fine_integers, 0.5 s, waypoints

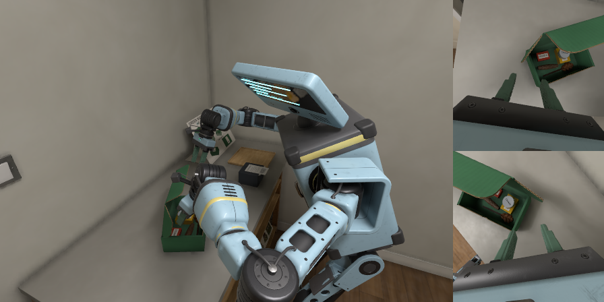R 532 -162 221, 31 26 -91, 68 -73 2, 50. L 498 197 220, 45 -22 -87, -44 -90 -1, 50. Base. Camera 304 798 754, 9 -89 -44, -100 -9 -2
53175,-16211,22117,-27442,-10891,-5924,4990,49793,19674,22034,28546,-6717,7638,4970,0,0,0

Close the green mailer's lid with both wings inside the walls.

59104,-14393,23774,-23520,-17590,-7208,4990,54846,18004,23294,27425,-11833,8441,4970,-13,6,0
